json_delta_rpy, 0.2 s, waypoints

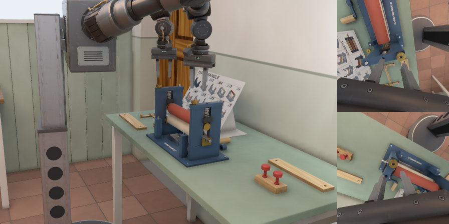R 415 -331 310, 0 1 -100, -74 67 0, 36. L 377 -18 299, 0 0 -100, -95 31 0, 41. Base. Camera -127 -1584 582, 31 91 -27, 95 -31 3

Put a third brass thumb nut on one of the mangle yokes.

{"right": {"position": {"x": 3.0, "y": 0.3, "z": 7.8}, "rotation": {"roll": 0.0, "pitch": 0.1, "yaw": 0.0}}, "left": {"position": {"x": 26.8, "y": 3.6, "z": 1.9}, "rotation": {"roll": 0.0, "pitch": 0.0, "yaw": 23.0}, "grip": 0.38}, "base": {"forward": -0.1, "left": 0.0, "turn_left": 0.0}}
